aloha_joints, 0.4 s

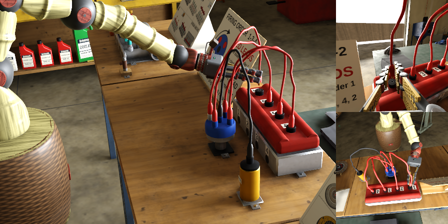R joints -18 20 83 27 -115 44 -46, 880 95 186, 90 -37 -24, -38 -93 2, 15. Torso joints 265. Camera 213 -1482 951, 19 86 -47, 97 -25 -6
[-0.316, 0.354, 1.450, 0.471, -2.012, 0.769, -0.802, 0.12, 0.265]

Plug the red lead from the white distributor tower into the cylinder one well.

[-0.315, 0.373, 1.444, 0.462, -2.015, 0.769, -0.798, 0.00, 0.265]
